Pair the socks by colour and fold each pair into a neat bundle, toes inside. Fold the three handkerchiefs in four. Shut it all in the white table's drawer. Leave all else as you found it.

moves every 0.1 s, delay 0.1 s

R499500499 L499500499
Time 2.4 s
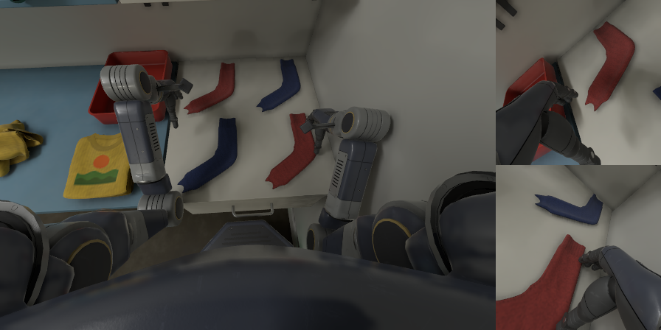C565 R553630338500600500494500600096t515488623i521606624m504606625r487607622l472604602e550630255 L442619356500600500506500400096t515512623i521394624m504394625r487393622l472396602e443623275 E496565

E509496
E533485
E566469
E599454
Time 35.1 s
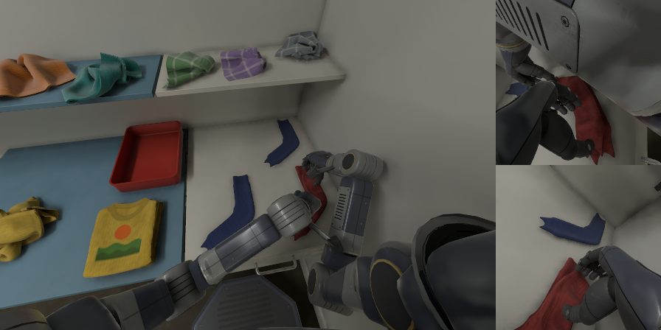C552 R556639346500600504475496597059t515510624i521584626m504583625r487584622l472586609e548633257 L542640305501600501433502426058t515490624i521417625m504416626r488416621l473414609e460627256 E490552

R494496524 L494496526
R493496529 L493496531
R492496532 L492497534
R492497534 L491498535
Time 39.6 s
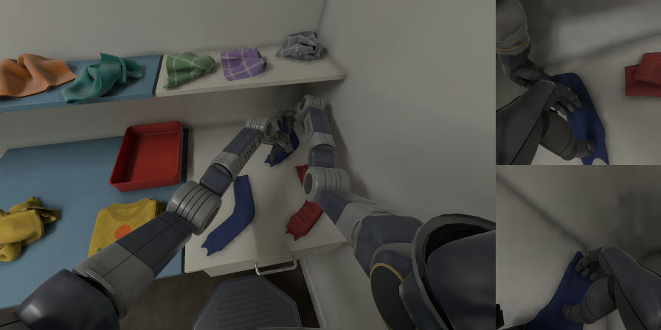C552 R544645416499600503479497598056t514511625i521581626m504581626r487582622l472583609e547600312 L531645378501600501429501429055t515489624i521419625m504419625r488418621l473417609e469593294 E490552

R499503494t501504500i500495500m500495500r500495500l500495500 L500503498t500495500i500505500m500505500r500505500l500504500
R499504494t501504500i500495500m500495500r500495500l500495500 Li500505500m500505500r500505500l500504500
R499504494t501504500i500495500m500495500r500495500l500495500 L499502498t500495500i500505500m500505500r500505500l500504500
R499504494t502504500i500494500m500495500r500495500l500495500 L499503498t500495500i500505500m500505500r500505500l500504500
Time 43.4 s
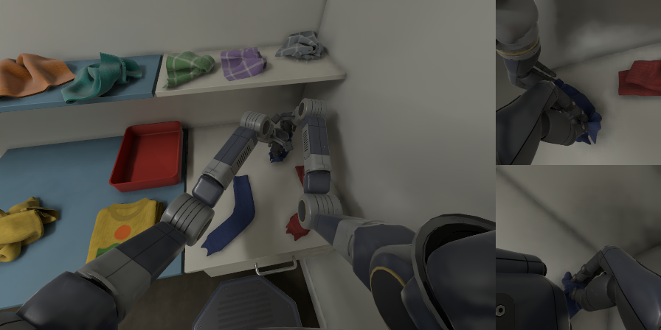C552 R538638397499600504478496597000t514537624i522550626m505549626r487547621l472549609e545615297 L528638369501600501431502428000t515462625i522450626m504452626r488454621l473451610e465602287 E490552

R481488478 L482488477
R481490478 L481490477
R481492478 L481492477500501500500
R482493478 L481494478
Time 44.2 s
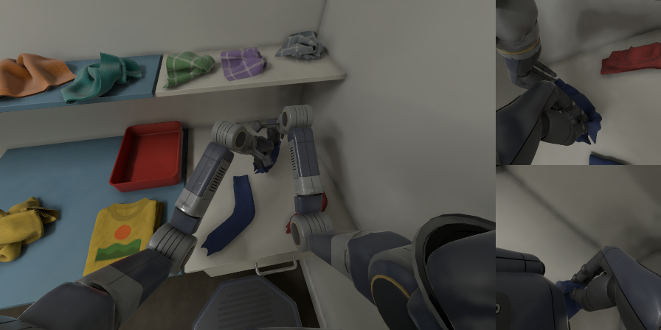C552 R521630377499600504479496598000t514537624i522550626m505549626r487547621l472549609e540622286 L511630349502600501430502429000t515462625i522450626m504452626r488454621l473451610e454617275 E490552

R481496477 L479496477500501500500
R480496477500501499500 L480497477
R480497477 L480497477
R481497477499501500500 L480497477499501500500
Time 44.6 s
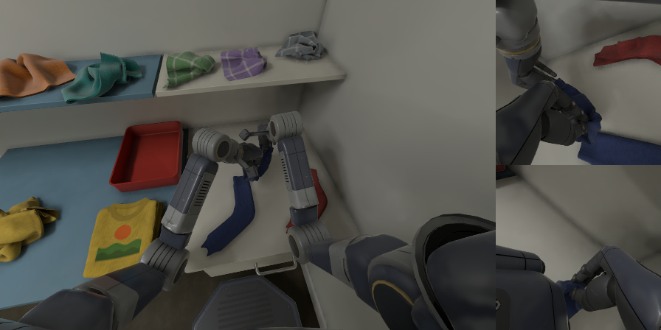C552 R514629368500600504480496598000t514537624i522550626m505549626r487547621l472549609e539625281 L503628340502600502429503429000t515462625i522450626m504452626r488454621l473451610e450622268 E490552

R481498476 L480498477
R481498476 L480499477
R481499477 L481499476500501501500
R481500477500500500500 L483500475
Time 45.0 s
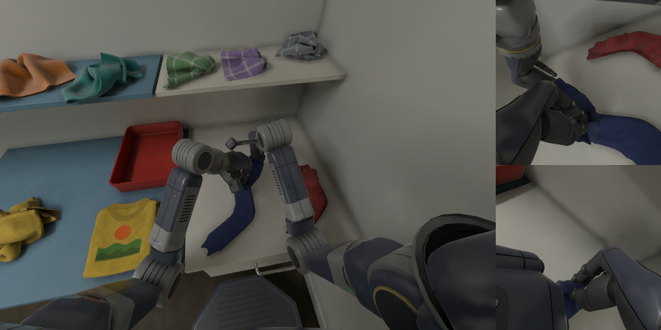C552 R506628358500600503481497598000t514537624i522550626m505549626r487547621l472549609e537627277 L494627331502600501429502430000t515462625i522450626m504452626r488454621l473451610e447627260 E490552

R482501477500499500500 L484501475
R483502476500497500500 L484503475
R483504476500496500500 L485505474
R483506477500496500500 L486506474
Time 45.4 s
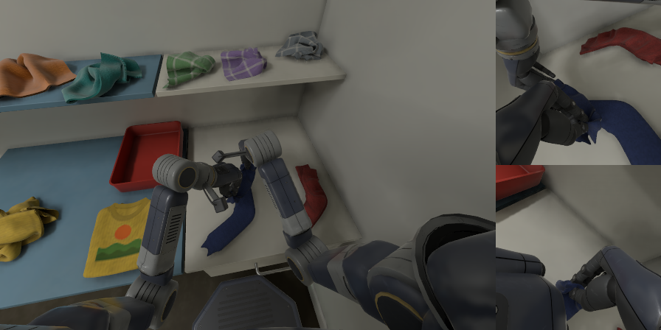C552 R498628348499600503479497598000t514537624i522550626m505549626r487547621l472549609e537628272 L487628320502600501428502430000t515462625i522450626m504452626r488454621l473451610e445630251 E490552

R484507478500496500500 L488506476
R486506480500496500500 L489507477
R489505484 L491506481
R492505488500498500500 L494505486
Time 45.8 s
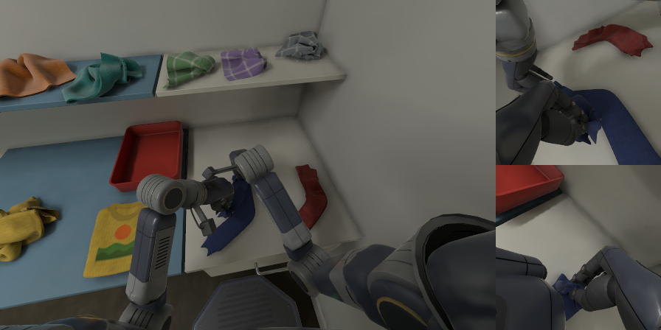C552 R490630341499600503474497597000t514537624i522550626m505549626r487547621l472549609e537629269 L481630312501600501427502432000t515462625i522450626m504452626r488454621l473451610e442631243 E490552

R495506492 L497506491
R499507495 L500507494
R501509495 L503509494
R502510493 L504510493
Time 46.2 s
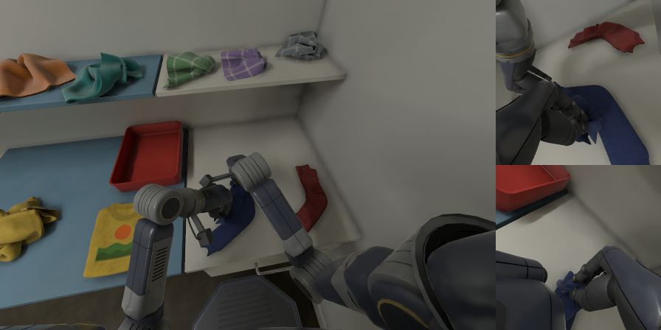C552 R489633338499600503473497596000t514537624i522550626m505549626r487547621l472549609e538630266 L480632309501600501427502432000t515462625i522450626m504452626r488454621l473451610e442632237 E490552

R505509490500502500500 L505510491
R508508489500503500500 L506509490
R508508488500503500500 L505508488
R507508488500503499500 L504508488
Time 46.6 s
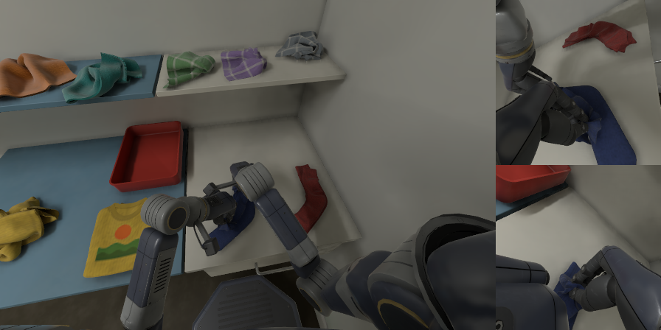C552 R492637335499600503476497597000t514537624i522550626m505549626r487547621l472549609e542631261 L483636305501600501427502432000t515462625i522450626m504452626r488454621l473451610e442632231 E490552

R505509490500503499500 L502509489
R502510491500502500500 L500511490
R500511492501502500500 L498512491
R500511493501503500500 L496511491
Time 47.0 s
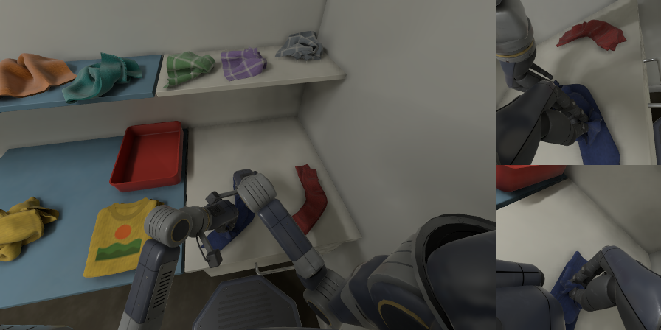C552 R494640331499600503479497598000t514537624i522550626m505549626r487547621l472549609e545632255 L483640301501600501427502432000t515462625i522450626m504452626r488454621l473451610e442631223 E490552

R500510495500503500500 L496510492
R500508497 L496508494
hold
R499501499 L498502498
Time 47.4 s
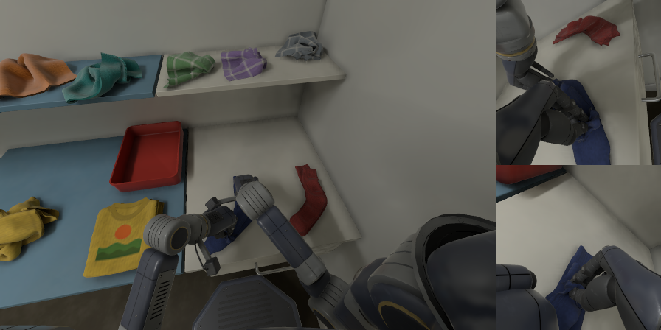C552 R494645329499600503483497598000t514537624i522550626m505549626r487547621l472549609e547632252 L482644299501600501427502432000t515462624i522450626m504451626r488454621l473451610e442630217 E490552

hold
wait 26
R499501501t506538480i497479489m500491494r500503501l499502501 L498502497t504464481i497521489m500509494r499497501l499498501
R499501502t503515494i499502500m499508500r499514503l497513503 L497502496t501488494i499501498m499492499r499488502l497488503
R499501503t501484500i500527502m499530502r498531502l498530502 L496502496t500521501i500475501m500468502r498466502l497472502
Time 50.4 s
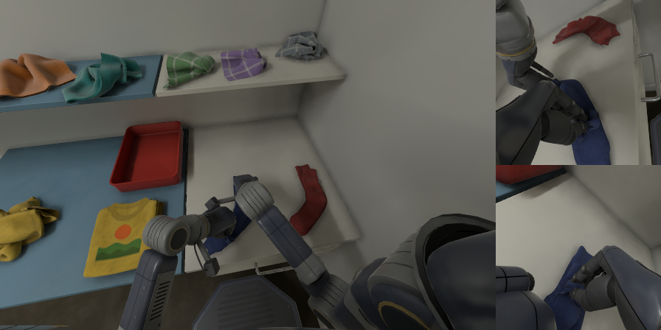C552 R493645329500600503482497598000t514537624i522551626m504550625r487548622l471551610e547632252 L482644298502600501427502432000t515460624i522448626m502451625r487452622l472449610e442630216 E490552

R499501503t501468500i500532500m500533501r499534500l502534499 L496502496t500535501i500464500m501463501r500467500l500465499
R499501503t501463500i499534498m501528499r501523499 L497502497t500540501i499467499m502470499r501473498l501477498
R499501503t500469498i499526496m501523497r502511498l502513497 L497501497t500522499i499475496m503479496l501487497
R499501502t500479497i499513497m501516496r501507499l501506498 L497501497t500506499i499486495m503487496r501493499l502494498
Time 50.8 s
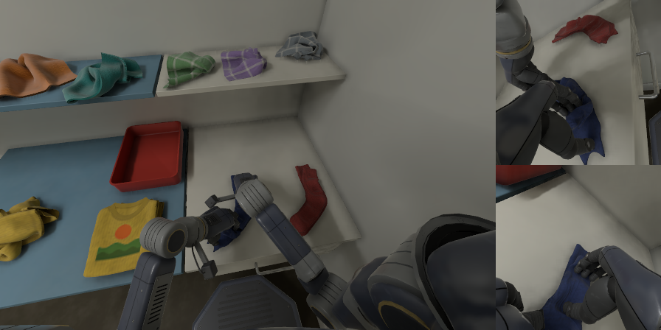C552 R493645331500600504483496598060t515509624i521584626m504583626r486583623l472585610e546632253 L481645297501600501427502432064t515493625i521414626m503414626r487416622l471416611e442629215 E490552

R499501501t501487497i500501500m500505499 L497500497i499493497m502494498
R499500501t500499500i500494501m500499501r500501500l501499500 L497500497i500504501m499503501
R499500502t500523502i500486502m499492502r500497500l500497500 L497500497i501507503m498506502
R498500502t501541499i500480499m500489500 L497500497i501507502m498506502
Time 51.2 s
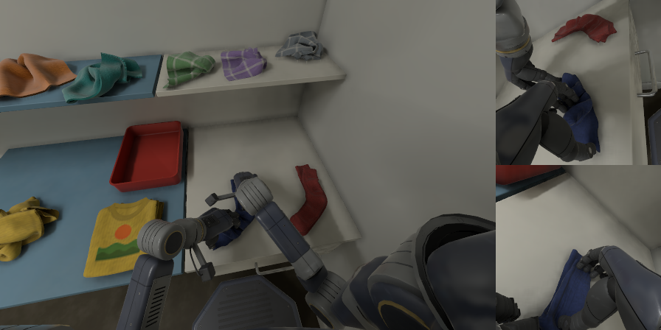C552 R494646328500600503481497598082t516495622i520590625m505592624r487588622l473589609e548633251 L481646293501600501428502431074t515495624i520405623m506406623r488412622l472411609e445630209 E490552

R498500502t503547494i500478498m500487499r500497500l500498500 L497500497i500504501
R499501502t502532493i500483497m500487499r500492500l500493500 L497500497
R499501503t501513496i500489498m500487499r500485500l500486500 L497501497
R499500502t499496502i500495500m500490500r500484500l500484500 L497501497
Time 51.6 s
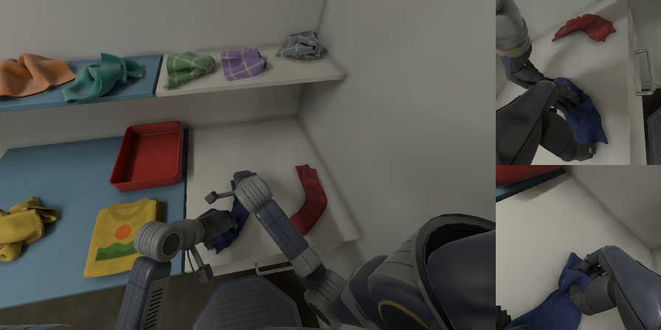C552 R493645333500600503482497598014t517542619i520564623m504576624r487580622l473582609e545632255 L479645296501600501427502432068t515495624i521412625m504412625r488412622l472410609e442628212 E490552

R499500502t499491503i500499501r500487499l500488500 L497500496
R499500502t498491503m500497501r500492499l500492500 L497501496m501501500
R498500502t499493502i500501501m500498501r500495500l500495500 L497501497
R498501502t499494502i501501501 L497500497
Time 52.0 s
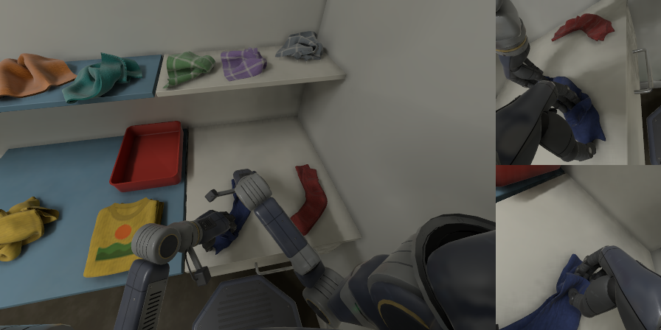C552 R493645335500600503482497598016t516534622i520562624m504568624r487564621l472567609e545632256 L478645295501600501427502432068t515495624i521412625m504412625r488412622l472410609e442628210 E490552

R499501502t499495502r500498500l500498500 L497501497
R499501502t499495502r500498500l500498500 L497501497i501501500
Rm500499500 L497500497i501502501
R500502500r500498500l500498500
